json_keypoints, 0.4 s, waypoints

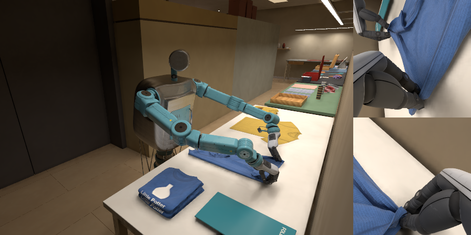R 723 -98 822, -5 25 -97, 94 34 4, 0, tips 14 40 125, 22 50 126, 6 45 124. L 708 140 820, 42 6 -90, -14 99 0, 0, tips 14 -42 126, 22 -51 126, 2 -50 125. Base. Camera 899 -950 1413, -60 73 -34, 77 63 -1
{"right": {"points": [730.0, -128.3, 937.5, 714.1, -101.1, 821.3, 732.9, -94.3, 822.0], "thumb": [14.0, 40.0, 124.8], "index": [22.3, 50.5, 125.8], "middle": [5.9, 45.1, 123.6]}, "left": {"points": [657.5, 132.6, 928.7, 706.7, 149.7, 820.1, 709.5, 129.9, 820.1], "thumb": [14.3, -41.8, 125.7], "index": [22.2, -51.4, 126.0], "middle": [1.6, -49.8, 125.0]}, "base": [0.0, 0.0, 0.000]}

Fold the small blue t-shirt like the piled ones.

{"right": {"points": [730.1, -128.4, 937.5, 714.1, -101.2, 821.3, 732.9, -94.4, 822.0], "thumb": [19.5, 74.2, 107.6], "index": [18.2, 26.6, 113.0], "middle": [4.9, 37.4, 119.0]}, "left": {"points": [658.4, 116.4, 945.9, 706.6, 138.8, 837.9, 709.4, 119.0, 836.8], "thumb": [19.5, -80.2, 107.2], "index": [18.0, -27.1, 113.8], "middle": [4.7, -39.9, 119.3]}}
